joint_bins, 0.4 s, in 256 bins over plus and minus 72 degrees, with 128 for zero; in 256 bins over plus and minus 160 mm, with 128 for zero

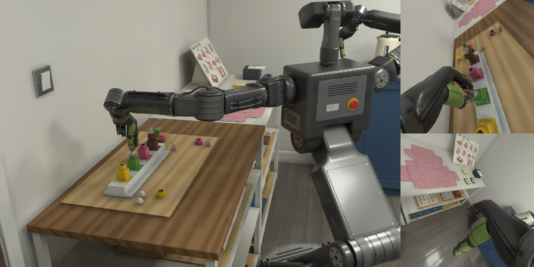R joints -1 114 33 122 -78 74 -136, 382 -306 314, 0 0 -100, 100 0 0, 96, tips 15 -12 123, 21 106 124, 4 106 125, -13 107 122, -28 104 102. L joints 79 120 -83 65 132 -82 -79, 146 705 138, 1 0 -100, -93 36 -1, 10, tips 15 -33 125, 24 -58 126, 6 -58 125, -10 -43 56, -22 -42 51. Torso joints 343. Base. Camera -1220 925 707, 88 -31 -36, -34 -94 -3

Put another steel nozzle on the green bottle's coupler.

128 128 128 128 128 128 128 255 128 128 128 128 128 128 128 128 128 128 128 128 128 128 128 132 129 124 128 130 130 125 0 128 122 126 127 131 126 128 130 127 128 128 128 128 128 128 128 128 128 128
